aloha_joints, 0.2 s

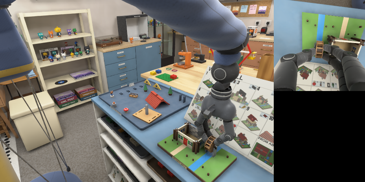R joints 77 91 -101 88 -65 2 5, 492 -870 95, 1 2 -100, 14 99 2, 16, tips 0 -20 176, 15 19 178, -15 18 179. Torso joints 848. Camera -47 -1036 544, 63 64 -43, 69 -72 -7
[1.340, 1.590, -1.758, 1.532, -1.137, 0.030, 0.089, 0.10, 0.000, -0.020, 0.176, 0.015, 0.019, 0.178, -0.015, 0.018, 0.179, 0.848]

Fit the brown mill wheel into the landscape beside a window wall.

[1.333, 1.586, -1.762, 1.529, -1.125, 0.030, 0.091, 0.01, 0.000, -0.007, 0.171, 0.015, 0.010, 0.175, -0.015, 0.006, 0.174, 0.848]
